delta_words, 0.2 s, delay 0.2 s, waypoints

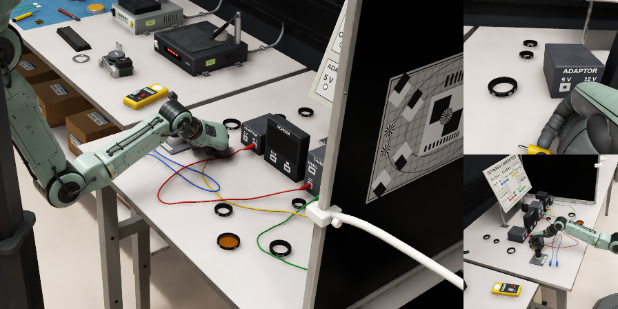R -22 1101 1695, -15 86 48, 97 4 23, 0, tips 22 42 128, 25 67 130, 8 52 80, -13 49 72. Base. Camera 1098, 3 55 83, 100 -5 0

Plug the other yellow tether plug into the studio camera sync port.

R up 4 cw 1t501508497i501494497m500500497r500501497 B500500500
